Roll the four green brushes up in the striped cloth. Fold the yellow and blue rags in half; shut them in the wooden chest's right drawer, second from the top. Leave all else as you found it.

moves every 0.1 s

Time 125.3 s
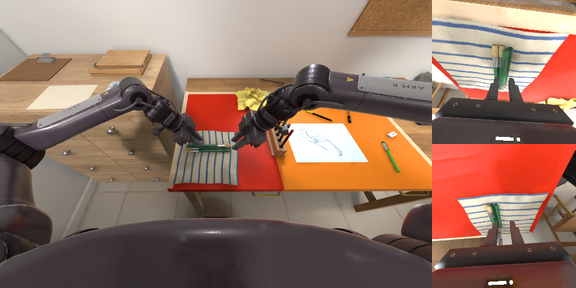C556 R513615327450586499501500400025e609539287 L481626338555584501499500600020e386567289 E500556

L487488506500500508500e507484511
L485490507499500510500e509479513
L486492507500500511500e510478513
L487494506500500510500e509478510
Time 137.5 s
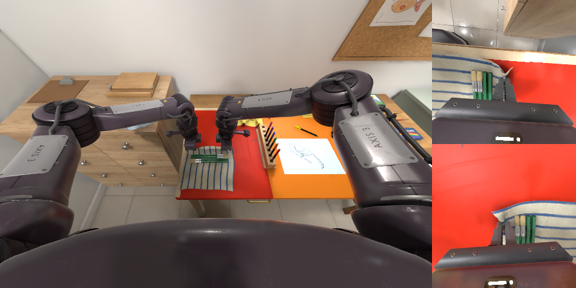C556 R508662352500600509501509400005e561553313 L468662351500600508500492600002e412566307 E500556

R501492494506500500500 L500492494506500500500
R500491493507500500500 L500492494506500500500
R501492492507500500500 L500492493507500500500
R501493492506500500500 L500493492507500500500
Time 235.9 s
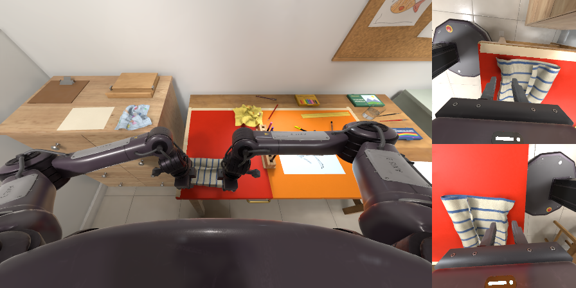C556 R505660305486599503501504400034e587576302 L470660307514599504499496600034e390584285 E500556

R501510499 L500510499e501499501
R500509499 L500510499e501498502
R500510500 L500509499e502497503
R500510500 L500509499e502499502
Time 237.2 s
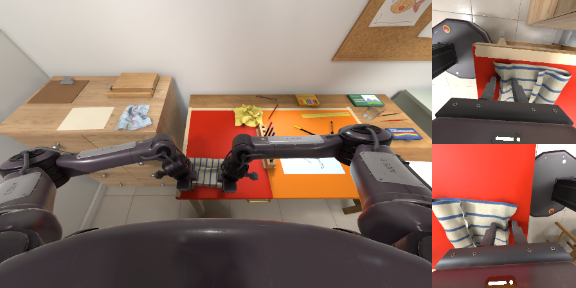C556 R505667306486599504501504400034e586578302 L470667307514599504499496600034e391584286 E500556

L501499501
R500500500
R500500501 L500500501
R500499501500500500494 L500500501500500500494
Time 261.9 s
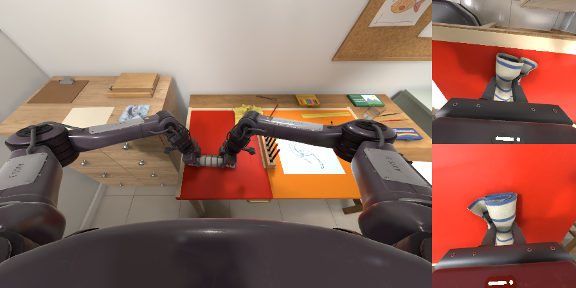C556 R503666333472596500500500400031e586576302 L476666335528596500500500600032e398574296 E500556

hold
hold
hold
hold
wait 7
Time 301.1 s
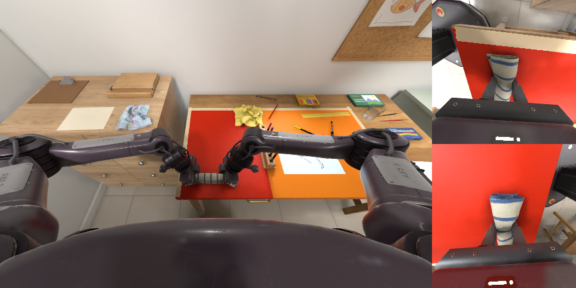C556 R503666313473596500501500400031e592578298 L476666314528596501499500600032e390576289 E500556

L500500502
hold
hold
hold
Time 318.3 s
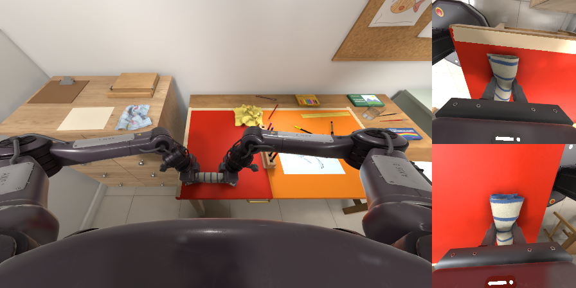C556 R503666314473596500501500400031e592578298 L476666315528596501499500600032e390576290 E500556

R500499507 L500499507
R500500511 L500500511
R500500513 L500500514
R500499517500500501500 L500499518
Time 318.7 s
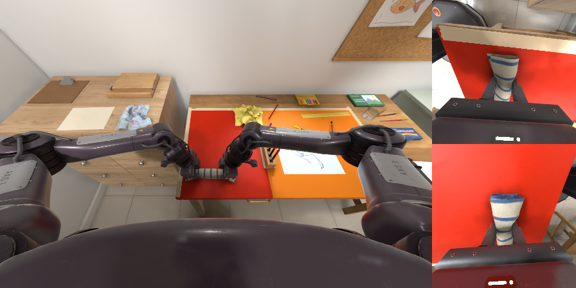C556 R503666320473596500501500400031e590577300 L476666321528596501499500600032e392575291 E500556

R500499521 L499499521
R500500522 L499500522
R500500522 L499500522
R500499522 L499499522e512496511
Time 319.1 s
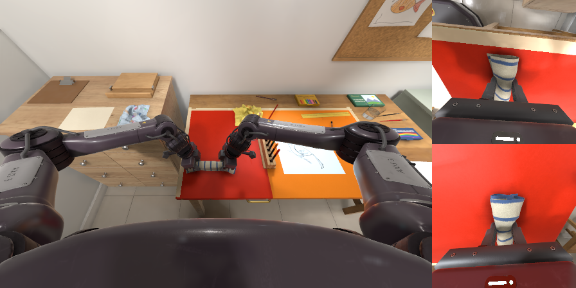C556 R503666330472596499501500400031e587577301 L475666331528596501499500600032e395575294 E500556

R500499522 L500499522
R500500523 L500500523
R500499522 L499500523
R499499522 L499499522
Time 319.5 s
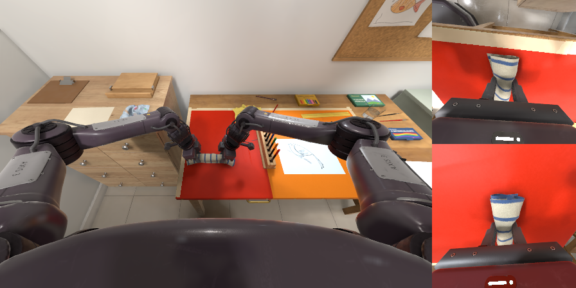C556 R503666341472596500501500400031e583576304 L475666341528596501499500600032e399574298 E500556

R499500523501500500500 L499499522
R500499522502499500500 L499500523501500501500
R500499523e486495507 L500500523502500500500
R500500522502500500500e485495507 L499499522503500500500
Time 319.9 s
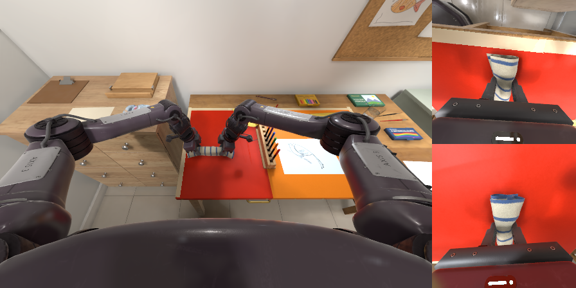C556 R502666351472596501501501400031e577574306 L475666352528596502499498600032e405573301 E500556

R500499522503500500500 L499499522503500500500
R500499523503500500500 L499500523503500500500
R500500522503500500500 L499500523503500501500
R500500522503500500500 L499500522503500501500
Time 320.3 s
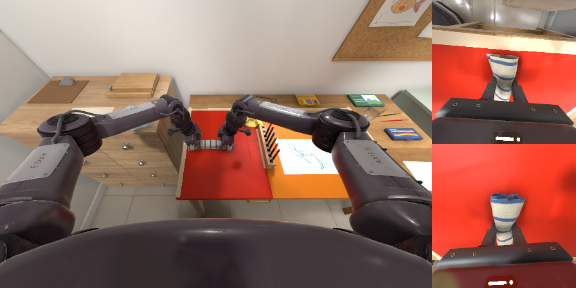C556 R502666362472596505501506400031e572573308 L474666362528596506499494600032e410573304 E500556

R500499522503500500500 L499500523503500500500
R500499523503500499500 L499500523503500500500
R500500523503500499500 L499500523503500500500
R500500523503500500500 L499500523504500500500
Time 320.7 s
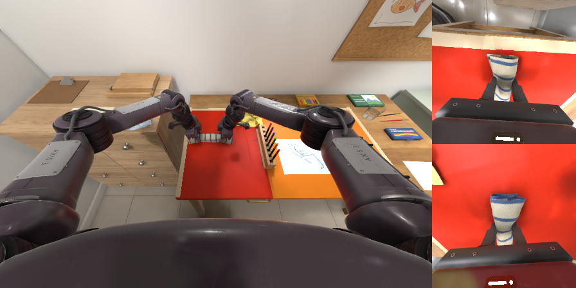C556 R502666372472596509501510400031e565573310 L474666373528596509499490600032e417573307 E500556

R500499522503500500500 L499500522
R500499519503500500500 L499500519503500501500
R500499515502500500500 L500500516
R500499511 L500500512502500500500
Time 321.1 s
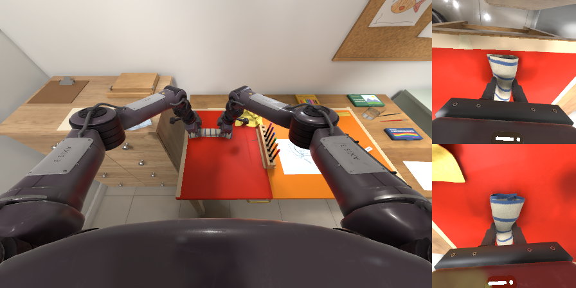C556 R501666381472595512501513401031e556572311 L474666382528595512499487599032e424572309 E500556

R500500507501500500500 L500500507502500500500
R500499502 L500500503
hold
hold
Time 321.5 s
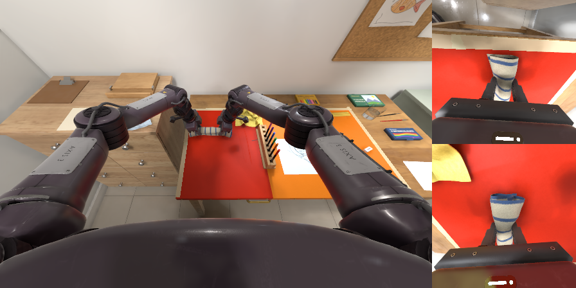C556 R501666383472595513501514401031e553572311 L474666383527595514499486599032e427572309 E500556

hold
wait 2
R501501496
hold
L500500498
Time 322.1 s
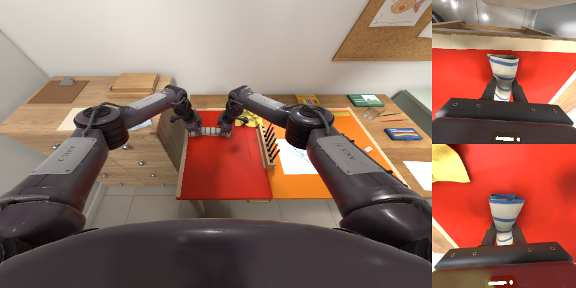C556 R501666382471595513501514401031e554573311 L474666383527595514500486599032e427572309 E500556

hold
hold
hold
hold
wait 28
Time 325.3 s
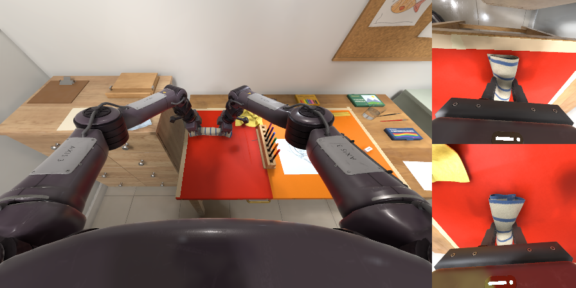C556 R501666382471595513501514401031e554573311 L474666383528595514499486599032e427572309 E500556

hold
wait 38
R501499497500500499527 L500500498500500500526
hold
hold
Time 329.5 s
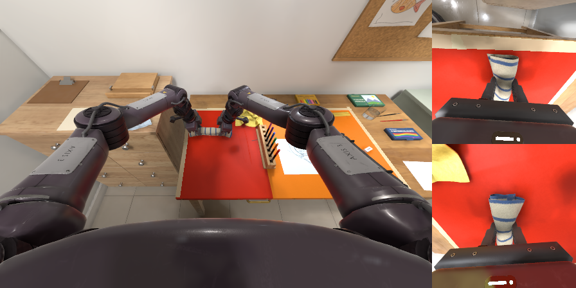C556 R501666382472595513501514401031e554573311 L474666383528595513500486599039e427572309 E500556

R500500498
R500499498
hold
hold
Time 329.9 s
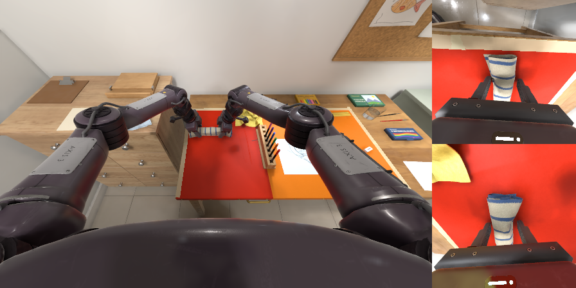C556 R501666382472595513501514401058e554572311 L474666383528595513499486599058e427572309 E500556

hold
hold
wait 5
L500499497
hold
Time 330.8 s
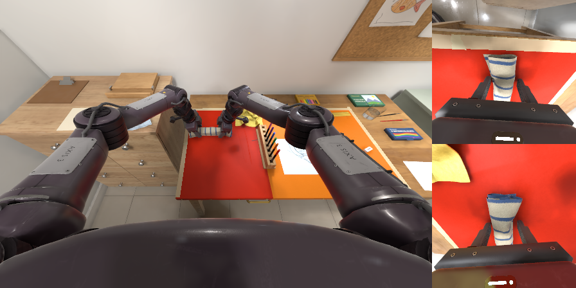C556 R501666382472595513501514401058e554572311 L474666383528595513499486599058e426572309 E500556

hold
R500499497
R500496497 L499496497
R501492497501500501500 L499491497
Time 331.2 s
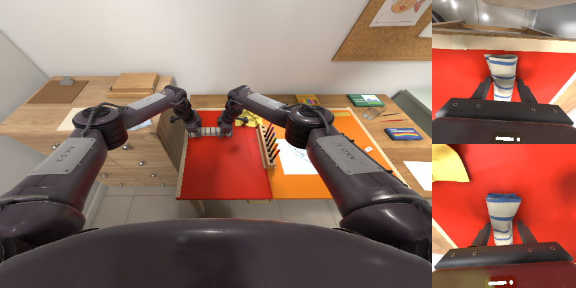C556 R501666382472595513501513401058e554572311 L473665383528595513499486599058e425572309 E500556

R502486497 L499486497
R503483496 L499483496
R502482495 L499482495
R502483496500500501500 L499483496
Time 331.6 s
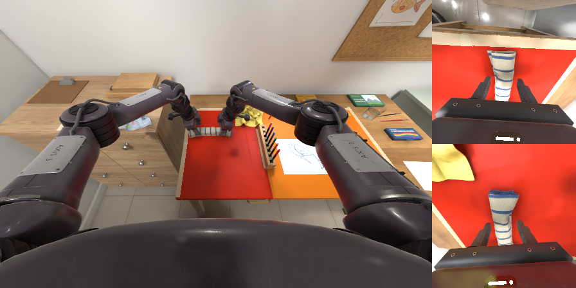C556 R502659381472595514501514401058e560569311 L473659382528595514499486599058e421569309 E500556

R501486496 L499486497e500490503
R501490497 L499490497e501493502
R501494498 L500494498
hold
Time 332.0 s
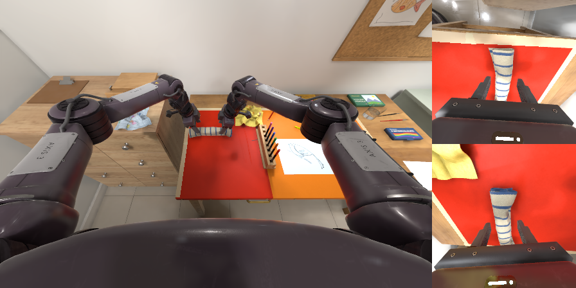C556 R502655380471595514501514401058e563567311 L473654382528595514499486599058e419566309 E500556

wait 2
L500499498
R500499498
R500499499
hold
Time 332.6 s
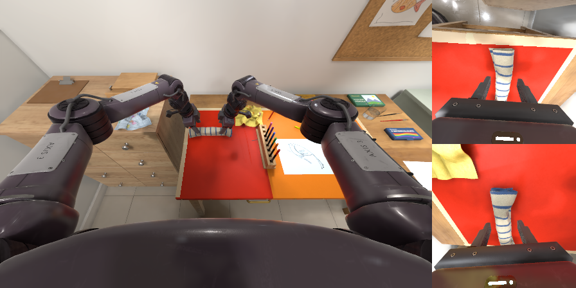C556 R502655381471595513501514401058e563567311 L473654381528595513499486599058e419566309 E500556

hold
hold
R504495499499502500494 L503497499500498500494
R509491501499503501500 L505495500499496499500
R514486502499505502500 L508492501499494497500
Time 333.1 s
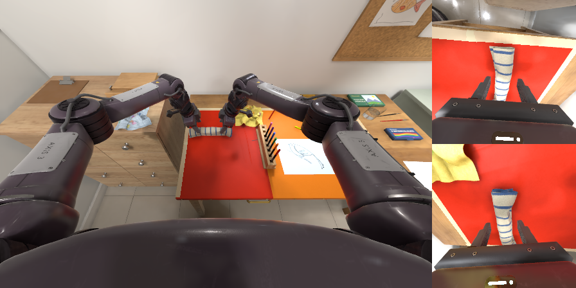C556 R504653381471595513498513401058e564567311 L474654382528595514496487599058e420566309 E500556

R517483503498507502500 L510490501498492496500
R521478505497508503500 L513488502498491496500
R524474506496510503494e508488500 L515486503498489495494
R526473507496511503500e508486499 L515486503497488494500
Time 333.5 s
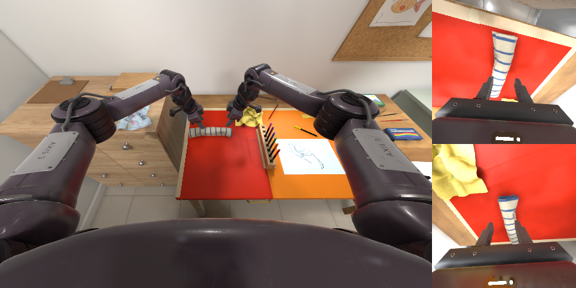C556 R513644384468594513485509401046e570563311 L479648383532593515481491598046e421566309 E500556

R526473506497510503494 L516486502497488494494
R526475506497510503500 L517487503498488495500
R527477507497511503494 L518488503498488495494
R528482507498511504500 L520490504499488495500
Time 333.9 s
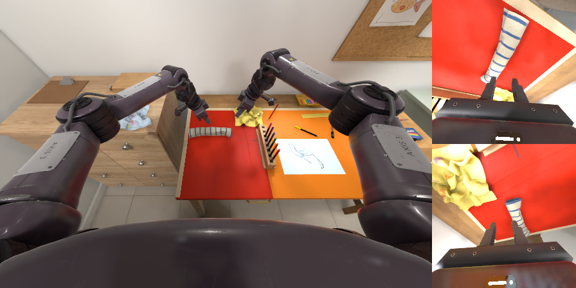C556 R525633388466593514469503405034e576558310 L487643386537591518463497593034e423566310 E500556

R530486508499511504496 L523493506500488495496
R532491508500512503500 L527496506501488495500
R534495509501513503500 L530498506503488495500
R535499509502513503500 L532500506503488496500
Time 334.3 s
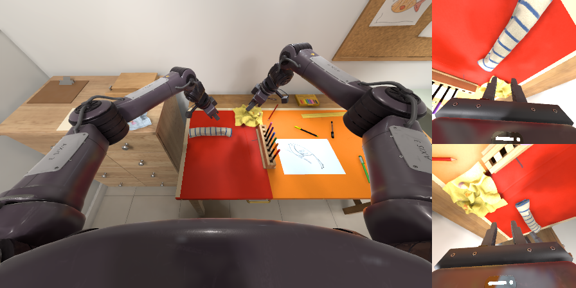C556 R539629393464591520452500413030e584558307 L498641389540588527446499584030e427569310 E500556

R535501509503513503500 L533500507503487496500
R535502510503513503500 L533501508504487496500
R535502509502513503500 L531502508504488496500
R530501508502511503500 L528501506503490496500
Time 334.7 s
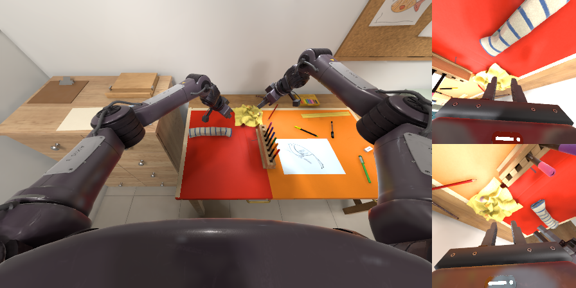C556 R555630398465588531435500424030e591560303 L513642393539584538430499572030e437573310 E500556

R524501506502509502500 L522501504502491497500
R518500504502507502500 L515500503502493498500
R512499502501505501500 L510499502502495498500
R505499500 L505499500
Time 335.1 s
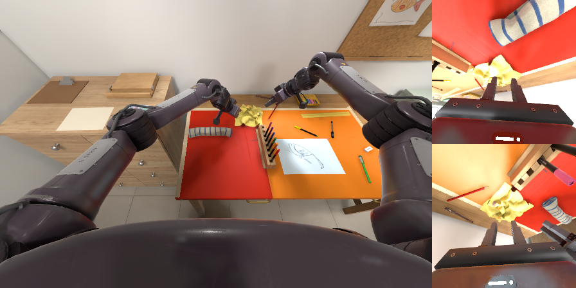C556 R564630401466587536427500432030e593561301 L521643395537582545423500564030e443575310 E500556

R500499499
hold
hold
hold
hold
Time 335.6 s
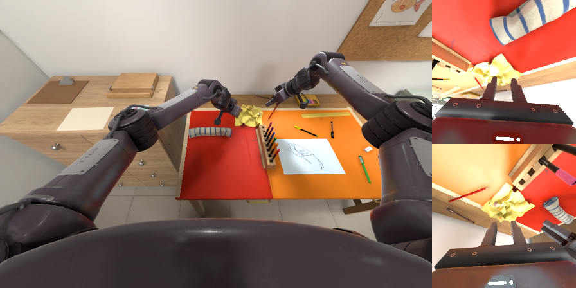C556 R564630401466587536427500432030e593561301 L522643395537581545423500563030e444575310 E500556

R498499498
R497498498 L498498499
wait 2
L498499498
hold
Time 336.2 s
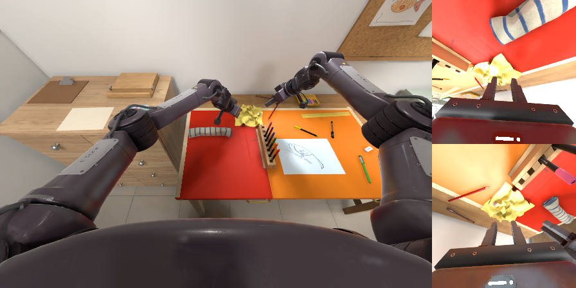C556 R564630401466587536427500432030e593561301 L522643396537581545423500563030e444575310 E500556

L499499498
Le506508497
Le506514495
Le506515494
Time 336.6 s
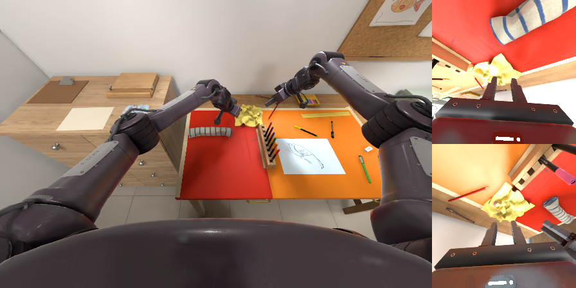C556 R564630401466587536427500432030e593561301 L522643396537581545423500563030e444578309 E500556

Le507515493
Le508515493
L499499498e508515492
Le509514492
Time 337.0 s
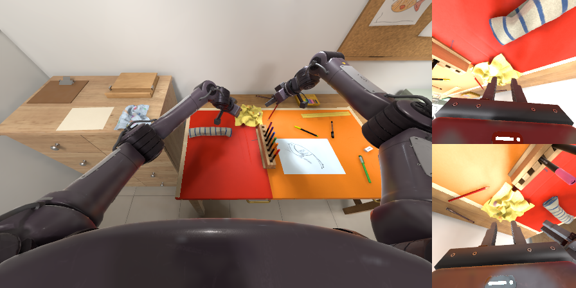C556 R564630401466587536427500432030e593561301 L521643396537581545423500563030e446586305 E500556

Le510513492
Le510513491
Le511513491
Le511512491
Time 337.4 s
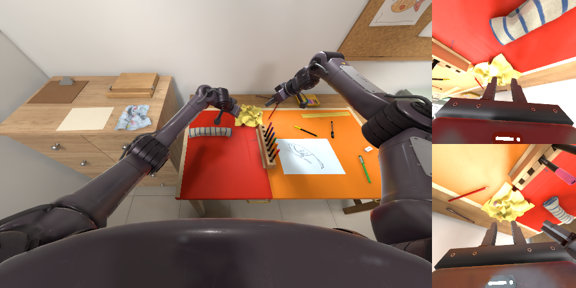C556 R564630401466587536427500432030e593561301 L522643396537581545423500564030e449593301 E500556

Le512511491
L500499498e513510490
L500501499501500500497e512506492
L501506500e509500498
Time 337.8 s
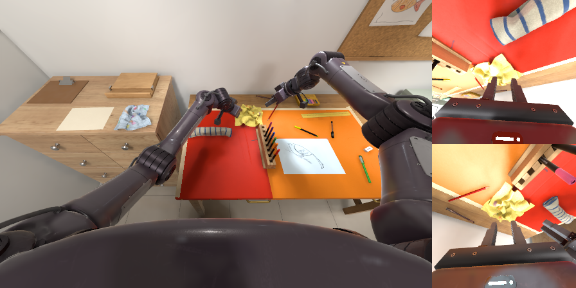C556 R564630401466587536427500432030e593561301 L522643396537581545423500564030e453598296 E500556

L504513501500500500500
L506519503499500501500
R499499498 L507523503
L508523503499500501500
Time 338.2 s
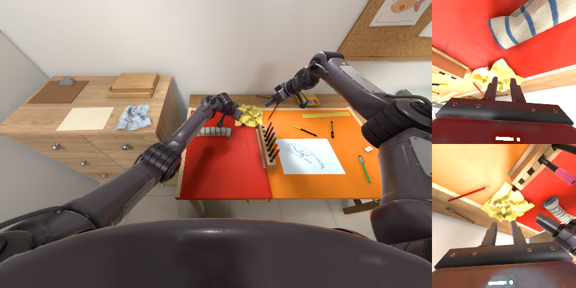C556 R564630401466587536427500432030e593561301 L525652397536582544423500564027e458595298 E500556

L505521502
L503515500
L500508498
hold
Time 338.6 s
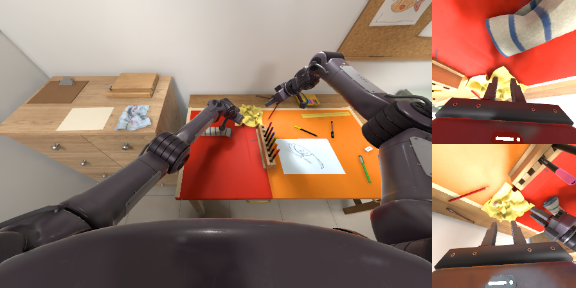C556 R564630401466587536427500432030e593561301 L527660399536583543423500564027e465586300 E500556

hold
hold
L497498496
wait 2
L498497496
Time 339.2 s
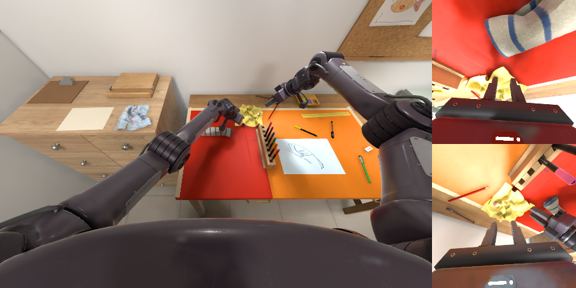C556 R564630401466587536427500432030e593561301 L527660399536583543423500564027e465586300 E500556

Re497500503 Le499505501
R499498498e497503503 L498497496e496513500
Re497507503 Le495517500
Re496508502 Le496518501
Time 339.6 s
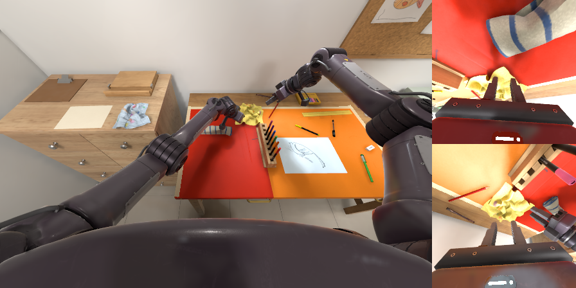C556 R564626401466587537427500432030e594559301 L527656399536583543423500564027e462589300 E500556

Re496510503 Le497518501
Re496511504 Le498517502
Re496510504 Le499516502
Re495510503 Le499514503
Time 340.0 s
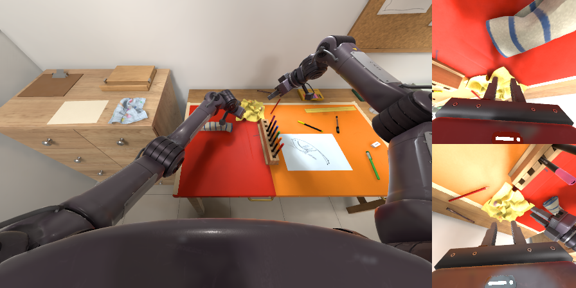C556 R564618401466587537426500432030e594555301 L527647399536583543423500564027e460591300 E500556

Re495510504 Le501512503
R498499498e495508504 Le502509502
R498500498e495506503 L499500498e502505502
Le502501503
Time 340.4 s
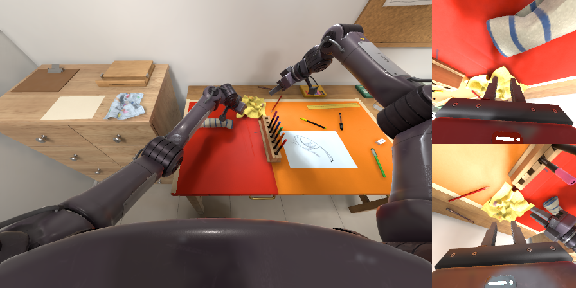C556 R564612401466587537426500432030e594553301 L527641399536583543423500564027e459591300 E500556

hold
hold
hold
Le501492505
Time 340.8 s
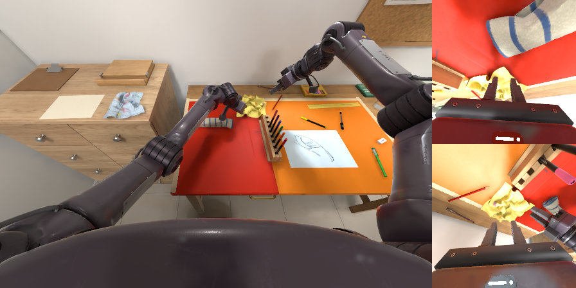C556 R564611401466587536427500432030e594552301 L527641399536583543423500564027e459591300 E500556

Le498486509
Le497481511
Le499480511
Le500480510
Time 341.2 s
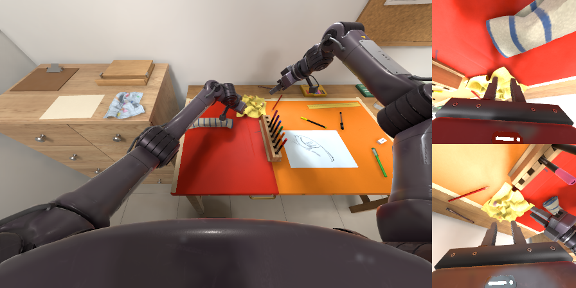C556 R564611401466587536427500432030e594552301 L527641399536583544423500564027e457585304 E500556

Le502480508
Le504480507
Le505481506
L498498498e506482505
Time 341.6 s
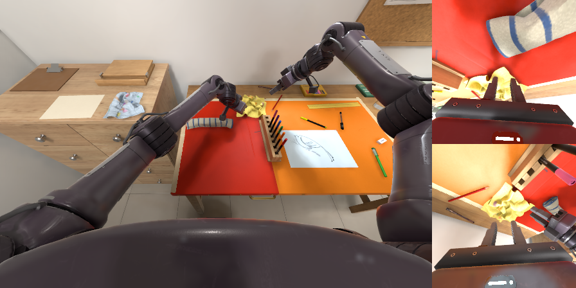C556 R564611401466587536427500432030e594552301 L527641399536583543423500564027e456578307 E500556

Le507483504
Le508485503
Le508486502
Le508487501
